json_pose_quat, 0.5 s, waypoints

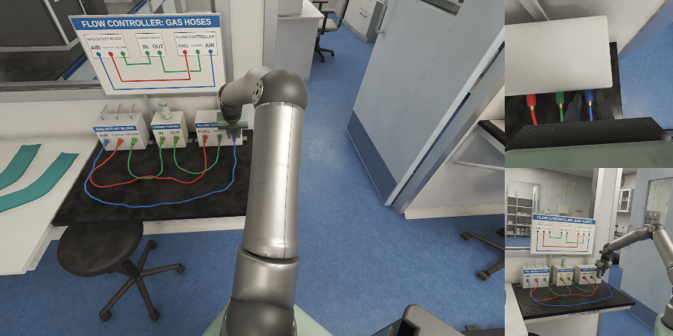R 533 -462 76, 22 -24 -95, -73 -69 1, 28. Base. Camera -16 87 675, 45 -54 -71, -77 -64 0
{"arm": {"position": [0.533, -0.462, 0.076], "rotation": [0.068, 0.906, -0.390, 0.149], "gripper": 0.028}, "base": [0.000, 0.000, 0.000]}

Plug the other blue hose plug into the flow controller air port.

{"arm": {"position": [0.489, -0.415, 0.151], "rotation": [0.064, 0.906, -0.391, 0.149], "gripper": 0.079}}
